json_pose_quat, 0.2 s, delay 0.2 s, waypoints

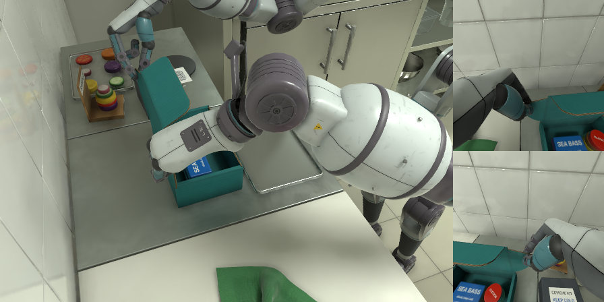R 807 -347 187, 15 45 -88, 94 -35 -2, 0, tips 24 50 153, 31 66 155, 8 54 84. L 867 -42 186, -1 -48 -88, -100 1 1, 0, tips 21 -50 153, 25 -67 154, 9 -53 89. Base. Camera 1026 397 670, -37 -60 -71, -85 53 -1
{"right": {"position": [0.807, -0.347, 0.187], "rotation": [0.145, -0.799, -0.550, -0.195], "gripper": 0.000, "thumb": [0.024, 0.050, 0.153], "index": [0.031, 0.066, 0.155], "middle": [0.008, 0.054, 0.084]}, "left": {"position": [0.867, -0.042, 0.186], "rotation": [0.177, 0.683, -0.688, 0.171], "gripper": 0.000, "thumb": [0.021, -0.050, 0.153], "index": [0.025, -0.067, 0.154], "middle": [0.009, -0.053, 0.089]}, "base": [0.000, 0.000, 0.000]}

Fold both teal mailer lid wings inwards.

{"right": {"position": [0.806, -0.346, 0.188], "rotation": [0.146, -0.797, -0.553, -0.196], "gripper": 0.001, "thumb": [0.024, 0.071, 0.144], "index": [0.029, 0.046, 0.145], "middle": [0.009, 0.055, 0.079]}, "left": {"position": [0.867, -0.041, 0.186], "rotation": [0.177, 0.678, -0.693, 0.169], "thumb": [0.024, -0.072, 0.144], "index": [0.028, -0.046, 0.145], "middle": [0.009, -0.054, 0.084]}, "base": [0.001, 0.000, 0.000]}
